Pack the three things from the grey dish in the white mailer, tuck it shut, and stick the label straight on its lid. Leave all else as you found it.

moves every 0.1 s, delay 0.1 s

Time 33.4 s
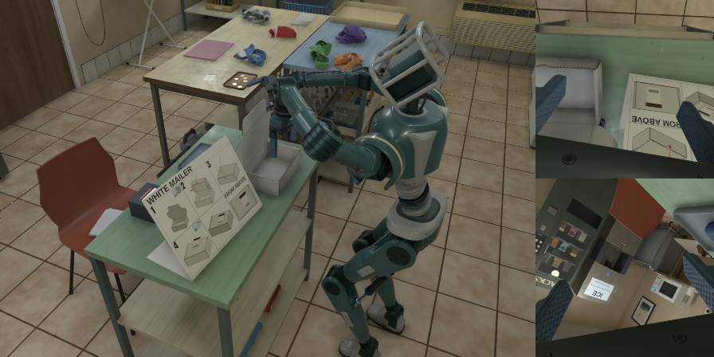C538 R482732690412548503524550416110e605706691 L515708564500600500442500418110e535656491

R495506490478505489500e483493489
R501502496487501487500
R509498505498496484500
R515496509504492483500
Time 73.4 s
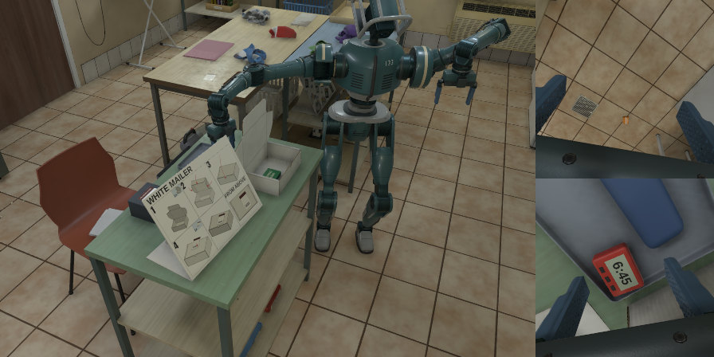C538 R457751621505600496570500572075e485702693 L679708642500600500600500494110e730656697

hold
hold
R502507495500496500489
R505514489500492500500
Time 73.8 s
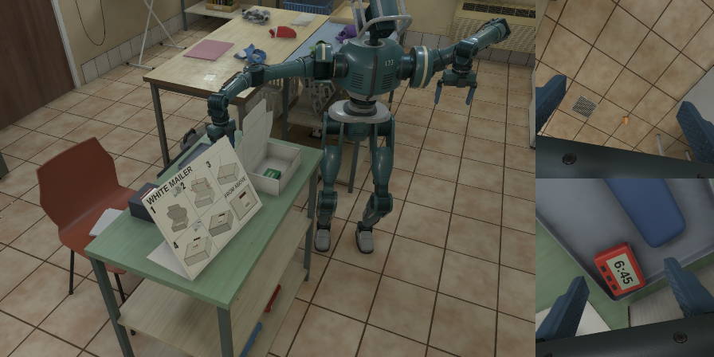C538 R457752621505600495569500572074e485702692 L679708642500600500600500494110e730656697

R507521485500490500500
R507526484500489500500
R505528488500492500500
R503528493500495500500
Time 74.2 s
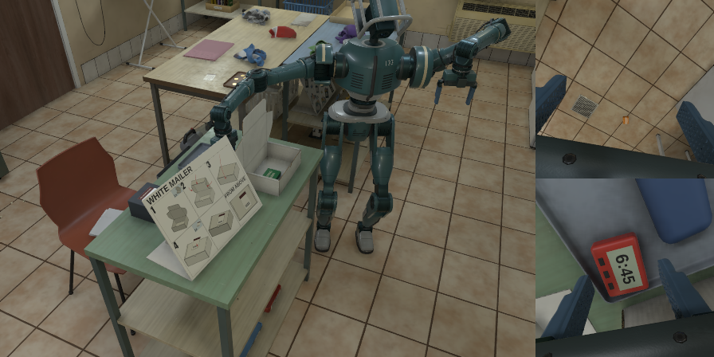C538 R460762614506600496557500582064e488705685 L679708642500600500600500494110e730656697

R501526498
R500522499
R500512500
R500503500
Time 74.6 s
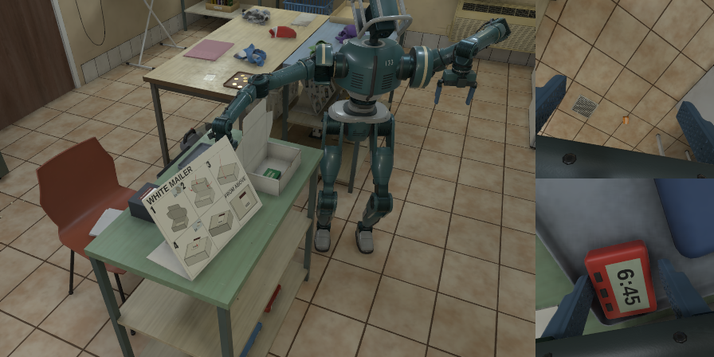C538 R460773613506600497555499583064e490709682 L679708642500600500600500494110e730656697

R500500500
R500500500499500500482
hold
hold
hold
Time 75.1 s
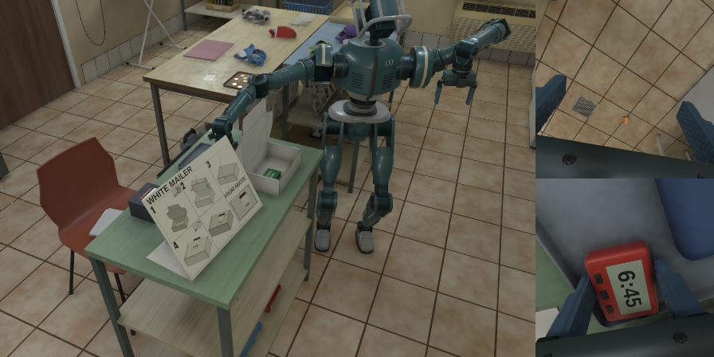C538 R460773613506600496555500583055e490710683 L679708642500600500600500494110e730656697

hold
hold
R499490500
R499478502500501500500
R499469506500503500500
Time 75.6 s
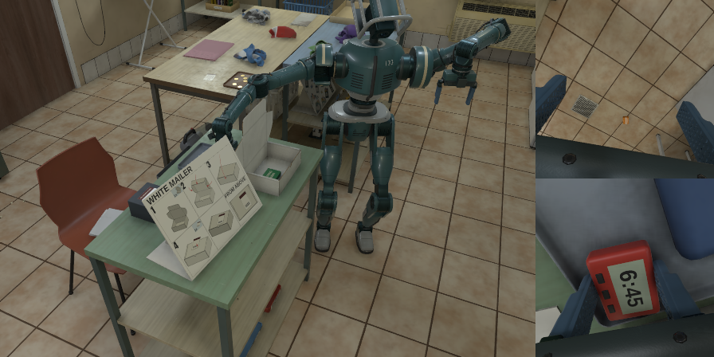C538 R460772613506600496555500583054e490709683 L679708642500600500600500494110e730656697

R498468512501507500500e491484515
R499473523501514500500
R502481533500519499500
R503485537500522499500
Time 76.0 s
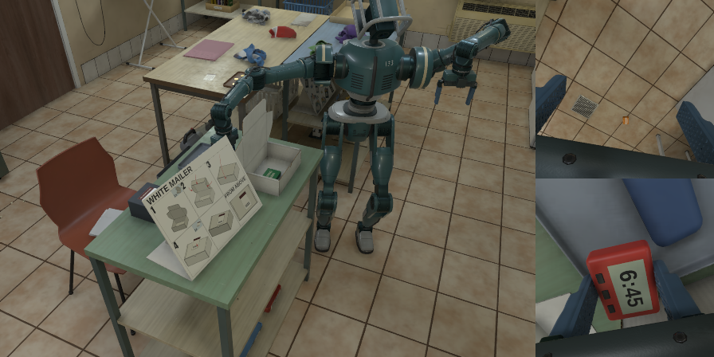C538 R460758619505600496565500576054e485703691 L679708642500600500600500494110e730656697

R505487538500523499500
R509490539500522500500
R512492541500522500500
R515494544500523499500
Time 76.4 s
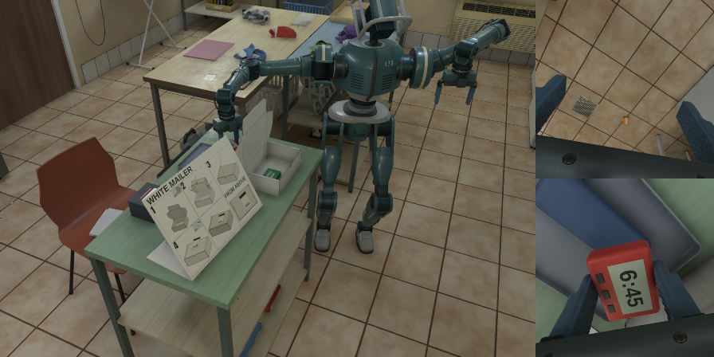C538 R462752636503600494587501550054e480703712 L679708642500600500600500494110e730656697

R518497546501523499500
R520498545501522499500
R520498545500522499500
R520498545500522499500
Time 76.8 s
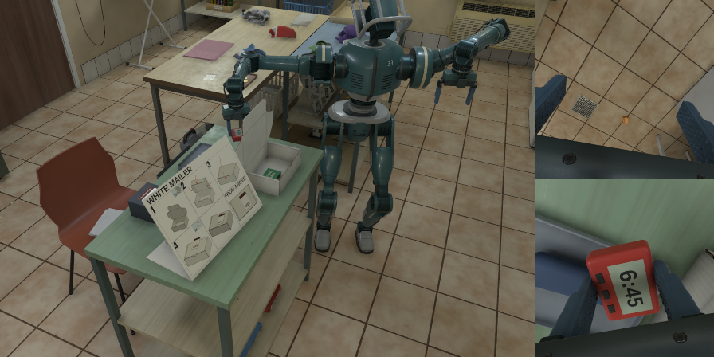C538 R469750655501600493598501518054e480703734 L679708642500600500600500494110e730656697

R520498545501522499500e514503544 Le500499500
R519498543501522500500
R518499540500520500500
R515498535500517499500
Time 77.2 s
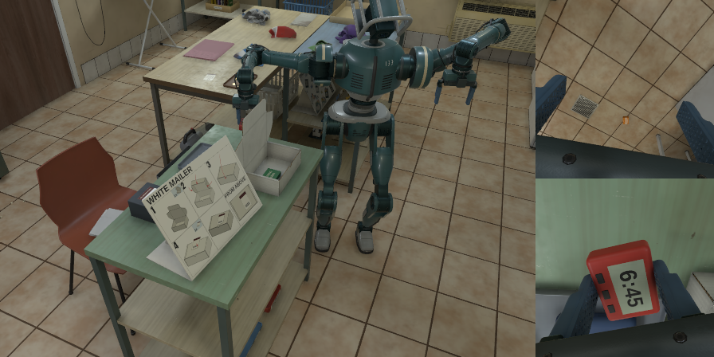C538 R477750675498600493599501484054e486703754 L679708642500600500600500494110e730656697

R512498529501514499500e516503526
R509499522501511500500
R506500515500508500500
R503500508
